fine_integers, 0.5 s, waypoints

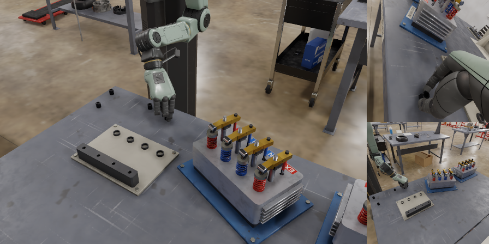R 366 -278 21, 3 0 -100, 98 -21 3, 5, tips 20 38 149, 22 71 151, 8 52 90, -13 48 80. Base. Camera 1205 -687 703, -69 39 -61, 50 87 -1
36579,-27819,2133,24293,19575,334,505,1975,3756,14856,2166,7097,15058,768,5245,9003,-1324,4838,7965,0,0,0

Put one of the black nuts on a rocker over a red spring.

36624,-27738,3213,24294,19576,333,0,2068,4750,14571,2242,6117,14684,774,5244,8355,-1324,4845,7378,0,0,3
